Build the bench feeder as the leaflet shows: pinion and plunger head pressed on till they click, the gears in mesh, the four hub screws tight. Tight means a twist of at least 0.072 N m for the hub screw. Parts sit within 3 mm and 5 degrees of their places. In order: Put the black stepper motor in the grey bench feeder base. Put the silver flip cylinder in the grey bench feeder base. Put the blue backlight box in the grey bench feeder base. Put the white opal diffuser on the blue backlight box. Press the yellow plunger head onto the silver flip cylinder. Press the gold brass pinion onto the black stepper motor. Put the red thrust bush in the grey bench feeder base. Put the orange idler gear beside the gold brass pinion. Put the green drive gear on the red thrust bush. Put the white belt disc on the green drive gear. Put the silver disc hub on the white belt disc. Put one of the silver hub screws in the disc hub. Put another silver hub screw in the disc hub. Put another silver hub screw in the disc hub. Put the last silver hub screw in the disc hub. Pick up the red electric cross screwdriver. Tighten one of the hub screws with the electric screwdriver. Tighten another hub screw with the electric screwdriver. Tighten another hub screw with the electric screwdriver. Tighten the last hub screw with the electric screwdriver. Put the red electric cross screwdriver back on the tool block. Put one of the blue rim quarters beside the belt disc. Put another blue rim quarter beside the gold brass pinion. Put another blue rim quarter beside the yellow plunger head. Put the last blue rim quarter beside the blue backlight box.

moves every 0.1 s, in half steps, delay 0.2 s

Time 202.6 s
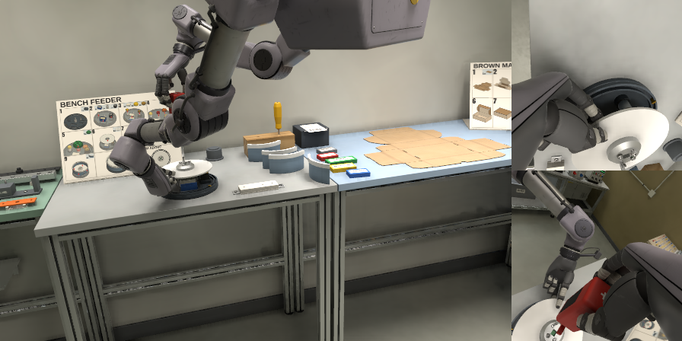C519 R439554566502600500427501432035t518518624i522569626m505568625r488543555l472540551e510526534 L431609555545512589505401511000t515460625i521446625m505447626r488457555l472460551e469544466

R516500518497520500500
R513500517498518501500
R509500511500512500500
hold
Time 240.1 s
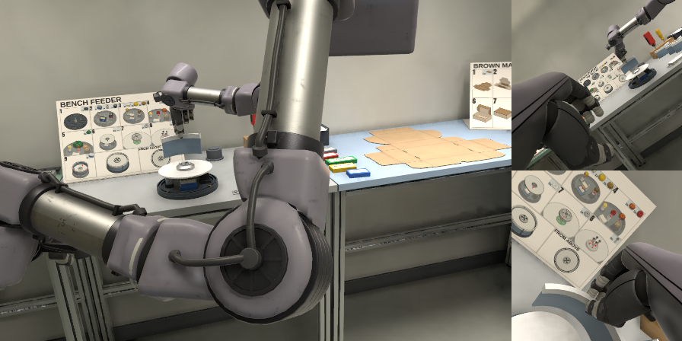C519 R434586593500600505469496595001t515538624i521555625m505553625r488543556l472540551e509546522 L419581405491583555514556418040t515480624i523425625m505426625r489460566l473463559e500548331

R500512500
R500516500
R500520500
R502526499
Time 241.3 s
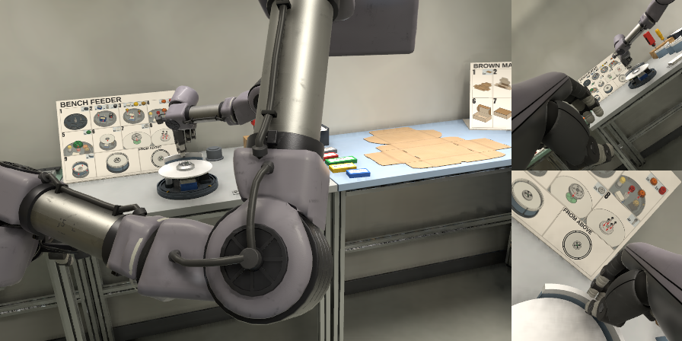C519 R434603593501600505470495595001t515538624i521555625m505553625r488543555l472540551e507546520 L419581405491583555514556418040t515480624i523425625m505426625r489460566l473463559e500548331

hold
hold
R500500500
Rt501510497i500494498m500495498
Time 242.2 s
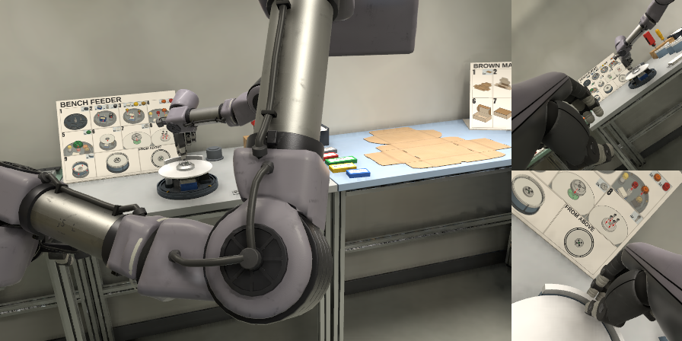C519 R434604593501600505470495595004t515536625i521556626m505554625r488543555l472540551e507546520 L419581405491583555514556418040t515480624i523425625m505426625r489460566l473463559e500548331

Rt500497500i500503500m500503500
Rt500494500i501507500m500507500r500499503l500499502
Rm500507500r500498506l501498505
Rt500497500r500497507l501498506
Rr500498506l500499505
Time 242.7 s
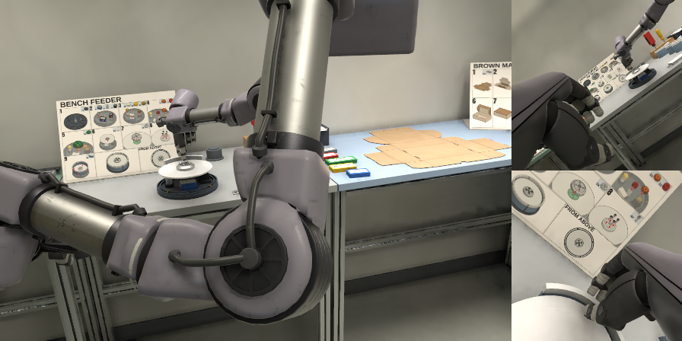C519 R434604593501600505470495595013t515532625i522561625m505559625r488542557l472540552e507546520 L419581405491583555514556418040t515480624i523425625m505426625r489460566l473463559e500548331

Rm500501500r500499505l500499504
R500496500
R501478502
R508460504t500499500m500501500
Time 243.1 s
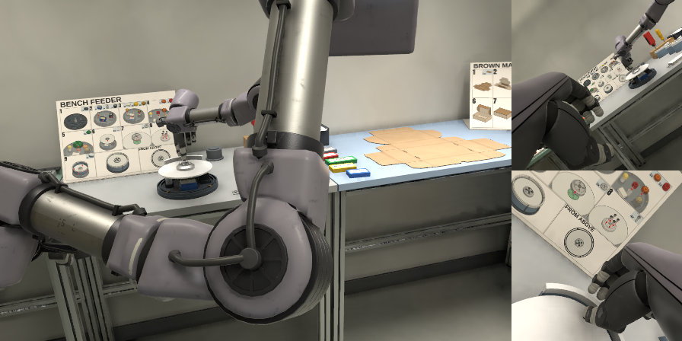C519 R434604593501600505470495595018t515530625i522563626m505563625r489540565l473538558e507546520 L419581405491583555514556418040t515480624i523425625m505426625r489460566l473463559e500548331

R533458517
R562470531497502500500i500501500
R579488540
R587500544t500499500m500501500
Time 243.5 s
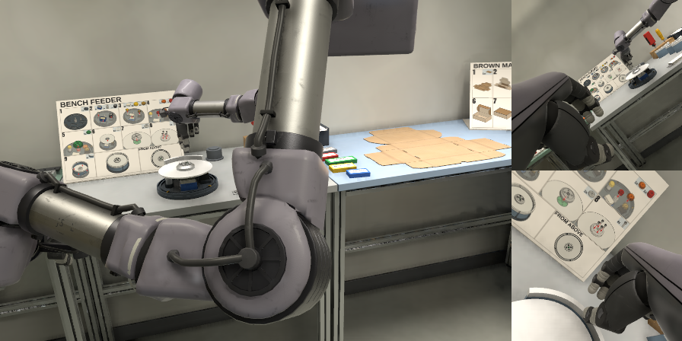C519 R439597596500600505470495595019t515530625i522563626m505564625r489540565l473537559e511547522 L419581405491583555514556418040t515480624i523425625m505426625r489460566l473463559e500548331

R590506544498500501500i500501500
R588506545497502500500
R590506547497502500500i500501500m500501500
R588504545t500499500i500501500
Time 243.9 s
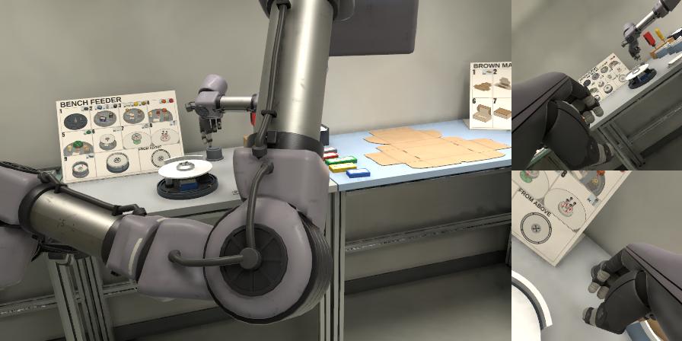C519 R460597606501600503472497596021t515529625i522565626m505565625r489540565l473537559e534547532 L419581405491583555514556418040t515480624i523425625m505426625r489460566l473463559e499548331

R590506544498502501500
R591506546497502500500
R590506544497502500500
R588506545
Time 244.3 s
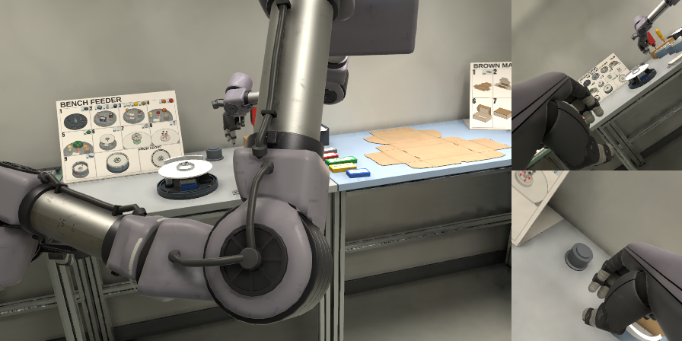C519 R480598616500600502473498596023t515528625i522566626m505566625r489540565l473537559e552541541 L419581405491583555514556418040t515480624i523425625m505426625r489460566l473463559e499548331

R583506542498502501500
R576504540
R559502530
R544502521497500500500
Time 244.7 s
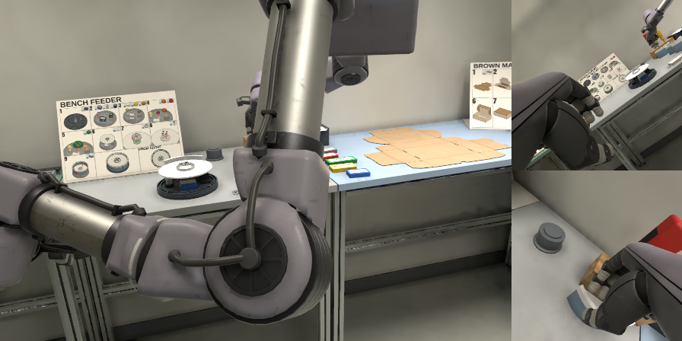C519 R498599625500600501474499597023t515528625i522566626m505566625r489540565l473537559e566530548 L419581405491583555514556418040t515480624i523425625m505426625r489460566l473463559e499548331

R523502510
hold
hold
hold
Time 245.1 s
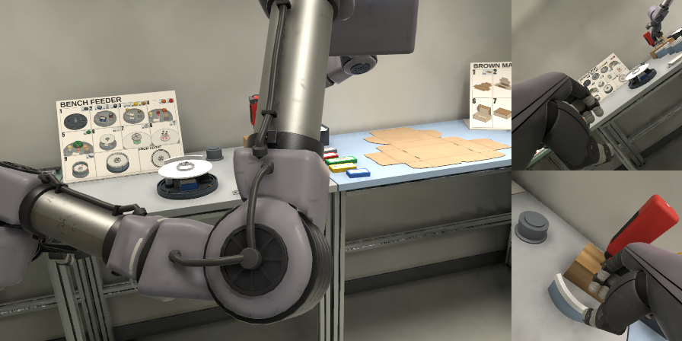C519 R504600627500600499474500596023t515528625i522566626m505566625r489540565l473537559e569526550 L419581405491583555514556418040t515480624i523425625m505426625r489460566l473463559e500548331

hold
hold
hold
R502502499
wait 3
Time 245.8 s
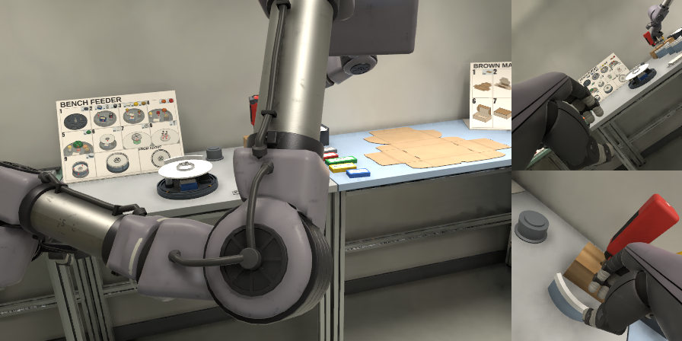C519 R504600627500600499474500597023t515528625i522566626m505566625r489540565l473537559e569526550 L419581405491583555514556418040t515480624i523425625m505426625r489460566l473463559e500548331

R501516502
R501532502t500503500i500497500m500498500
R499538498t501504499i500498499
R499530498t501509498i500496499m500496499r500501499l500501499
R500518500t500503500i500497500m500498500r500500501l500501500
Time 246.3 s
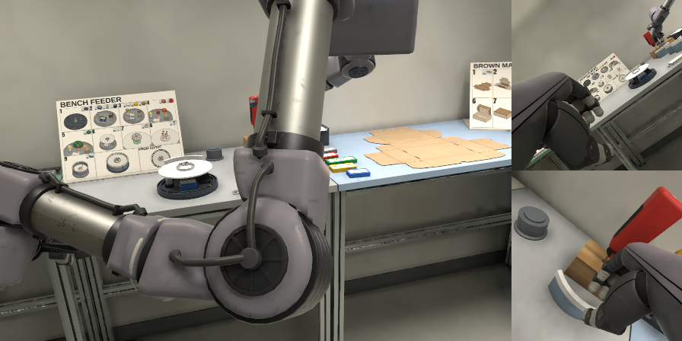C519 R504603627500600499474501597022t515528625i522565626m505565625r489540565l473537559e567529549 L419581405491583555514556418040t515480624i523425625m505426625r489460566l473463559e500548331

Rt500502500i500497500m500495500r500500501
Rt500501501i500497501l500500501
Rt500503500i500496500m500495500
Rt500503500i500495500m500495500
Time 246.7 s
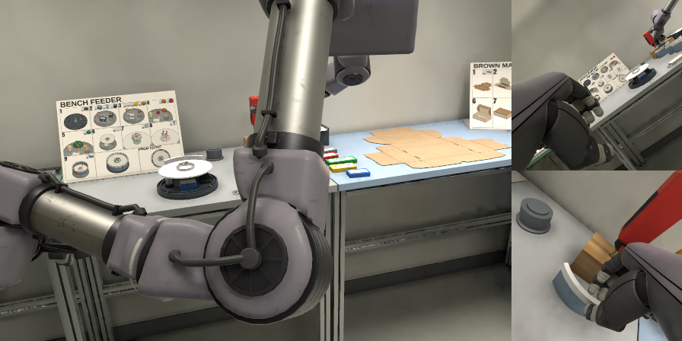C519 R504608627500600499474501596013t515534624i522561625m505562625r489540566l473538559e564533546 L419581405491583555514556418040t515480624i523425625m505426625r489460566l473463559e500548331

Rt500504500i499494500m500495500
Rt500502500i500495500m500499500
Rt500501500i500499500m500499500
Rt501507497i500498498m500497498r500500499l500500499
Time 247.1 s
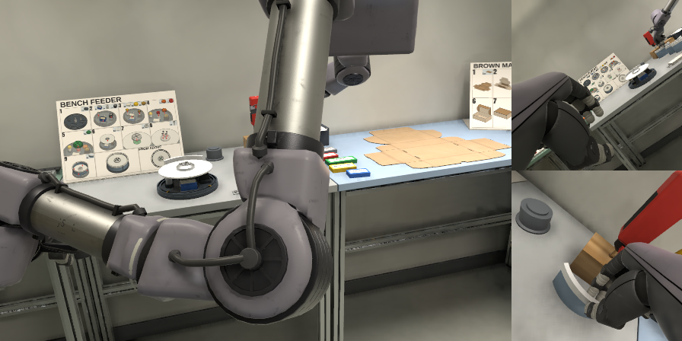C519 R504608627500600499474500596006t515536624i521557626m505556626r489540566l473538560e564533546 L419581405491583555514556418040t515480624i523425625m505426625r489460566l473463559e500548331

Rt501512496i500495498m500494497r500500497l500500497
Rt501515495i499493497m500492496
R498496501m500493497r500500497
R500476500r500500497l500500498
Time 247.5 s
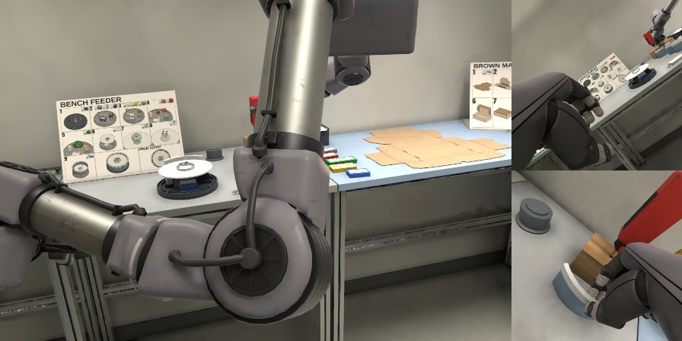C519 R504608627500600499474501597004t515537624i521556625m505556625r489540565l473538558e564533546 L419581405491583555514556418040t515480624i523425625m505426625r489460566l473463559e500548331

R499452498l500500498
R492440493502498499500r500500497l500500498
R485442484500494500500r500500497l500500498
R477454470500478503500
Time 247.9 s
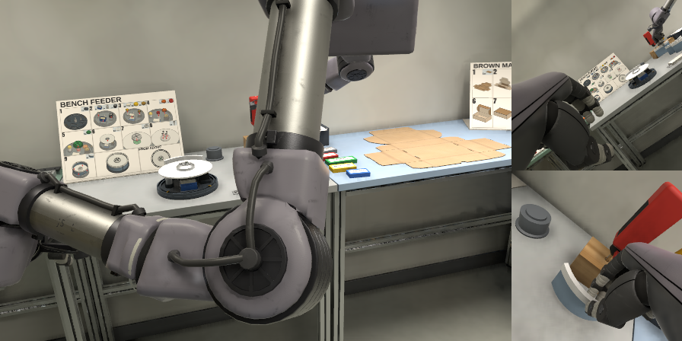C519 R504601627500600500474500596003t515537624i521555625m505555625r489540561l473538555e569526550 L419581405491583555514556418040t515480624i523425625m505426625r489460566l473463559e500548331

R471470462501460502500r500501497l500501498
R464484454500452500500
R460490448498454501500
R454490444500452503500r500501499l500501498
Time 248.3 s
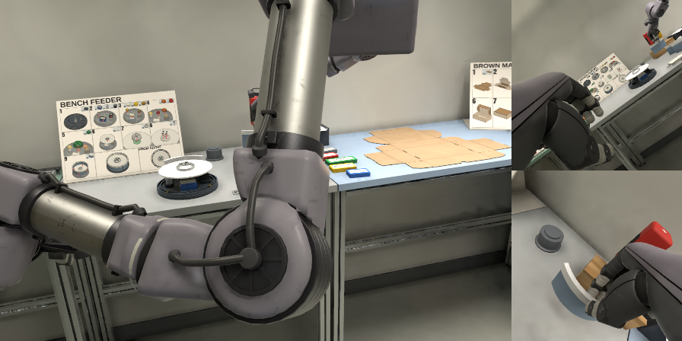C519 R499592620500600501455499589003t515537624i521555625m505555625r488541558l473538553e575515555 L419581405491583555514556418040t515480624i523425625m505426625r489460566l473463559e500548331

R457492447500452503500
R457492447500454503500
R456492446500454503500r500501499l500501500
R456490446500452503500
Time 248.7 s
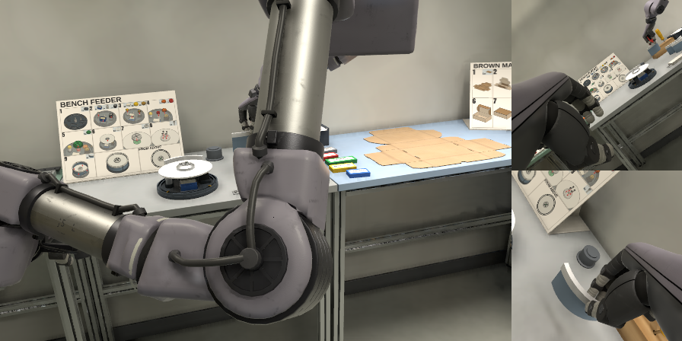C519 R490590610498600501429498571003t515537624i521555625m505555625r488542556l472539551e576512556 L419581405491583555514556418040t515480624i523425625m505426625r489460566l473463559e500548331

R454492444500452503500
R456492446501454502500
R457492445501454502500
R458492449501454502500
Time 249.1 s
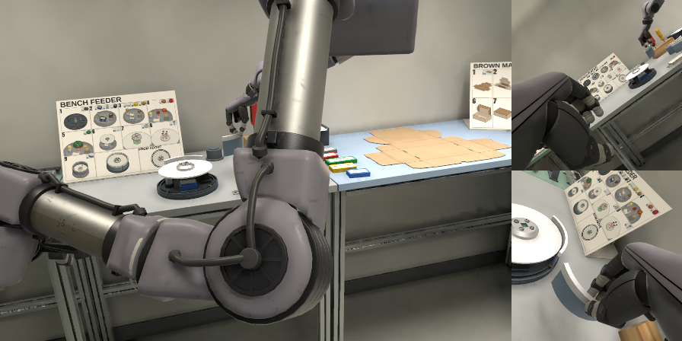C519 R479589596496600500407496537003t515537624i521555625m505555625r488543555l472540551e573515556 L419581406491583555514556418040t515480624i523425625m505426625r489460566l473463559e500548331

R457492447500452503500
R457492447500454503500
R458490449501454502500
R463492455501460502500
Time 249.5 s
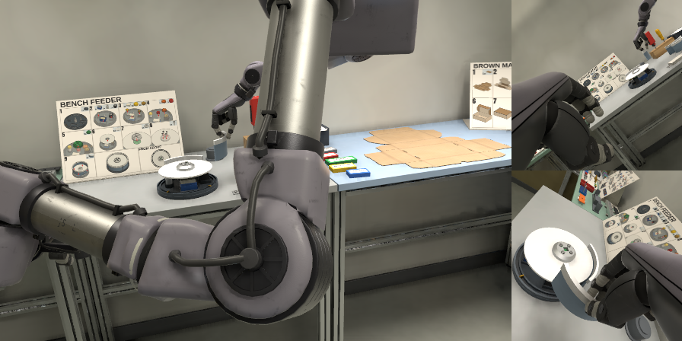C519 R469587585494600499400494503003t515537624i521555625m505555625r488543555l472540551e568521554 L419581405491583555514556418040t515480624i523425625m505426625r489460566l473463559e500548331

R471494466500470500500
R485498481500482500500
R495498494
hold
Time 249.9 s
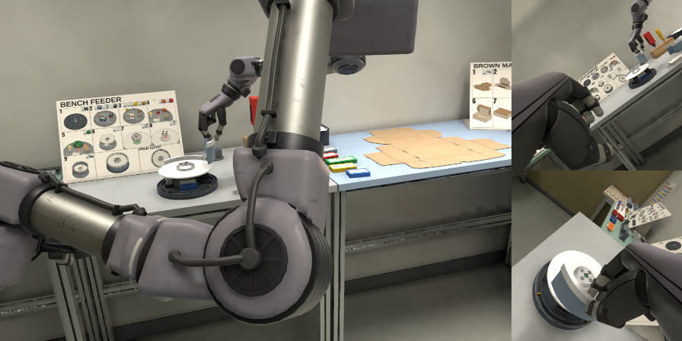C519 R462585576494600499403494476003t515537624i521555625m505555625r488543555l472540551e561528552 L419581405491583555514556418040t515480624i523425625m505426625r489460566l473463559e500548331

hold
R501504502500502497500
R501508502
R500508500500502497500
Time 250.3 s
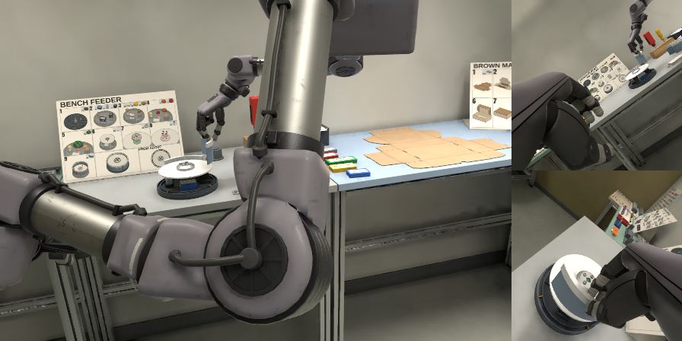C519 R461585576494600499403494475003t515537624i521555625m505555625r488543555l472540551e561528552 L419581405491583555514556418040t515480624i523425625m505426625r489460566l473463559e500548331

R500506500
R498508501
R500512500
R500514500
